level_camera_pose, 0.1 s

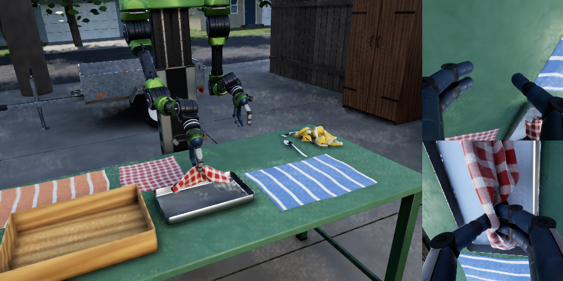R -73 554 1058, 9 97 -22, -29 24 93, 0, tips 0 -6 143, 12 8 145, -12 8 144. L 140 540 1500, 13 94 -32, 53 -34 -78, 49, tips 0 34 145, 12 -33 147, -12 -33 147. Base. Camera 673, -2 39 92, 100 5 0
R482639515509597478471524593000t500500500i500500500m500500500 L535635625513594468553466422049t500500500i500500500m500500500 B500500500

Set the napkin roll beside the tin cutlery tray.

R482645513509597478471524593000t500508496i500493497m500493497 Lt500499500
